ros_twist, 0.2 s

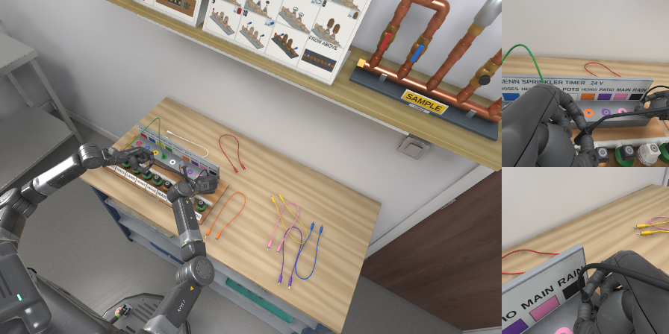R 692 25 938, 57 38 -73, 58 -81 3, 1, tips 17 34 106, 19 56 108, 6 45 63, -10 43 56, -22 42 51. L 559 204 1034, 13 -68 -72, -98 -18 0, 1, tips 18 -35 106, 19 -57 108, 7 -45 62, -10 -43 56, -22 -42 51. Base. Camera 142 -369 2035, 53 20 -83, 49 -87 10

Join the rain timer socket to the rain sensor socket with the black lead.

right_twist: {linear: {x: 0.002, y: 0.002, z: -0.018}, angular: {x: 0.02, y: 0.01, z: -0.02}}
right_gripper: {position: 0.000}
right_thumb: {thumb_x: 0.000, thumb_y: 0.000, thumb_z: 0.000}
right_index: {index_x: 0.000, index_y: 0.000, index_z: 0.000}
right_middle: {middle_x: 0.000, middle_y: 0.000, middle_z: 0.000}
right_ring: {ring_x: 0.000, ring_y: 0.000, ring_z: 0.000}
right_little: {little_x: 0.000, little_y: 0.000, little_z: 0.000}
left_twist: {linear: {x: 0.000, y: 0.000, z: 0.000}, angular: {x: 0.00, y: 0.00, z: 0.00}}
left_gripper: {position: 0.000}
left_thumb: {thumb_x: 0.000, thumb_y: 0.000, thumb_z: 0.000}
left_index: {index_x: 0.000, index_y: 0.000, index_z: 0.000}
left_middle: {middle_x: 0.000, middle_y: 0.000, middle_z: 0.000}
left_ring: {ring_x: 0.000, ring_y: 0.000, ring_z: 0.000}
left_little: {little_x: 0.000, little_y: 0.000, little_z: 0.000}
cmd_vel: {linear: {x: 0.000, y: 0.000}, angular: {z: 0.00}}
